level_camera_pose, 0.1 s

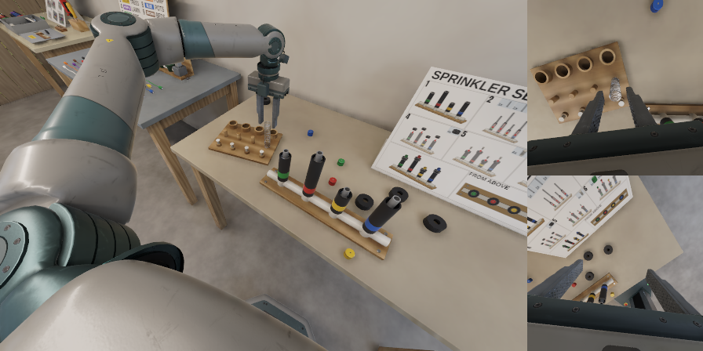R 566 150 239, 0 100 0, 9 0 -100, 128. L 14 435 625, 0 100 0, 88 0 -48, 45. Base. Camera 568, 0 77 64, 100 0 0
R641537310500600500509500400128 L504609406500600500588500452045 B500500500

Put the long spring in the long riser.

L504609406500600500588500452008
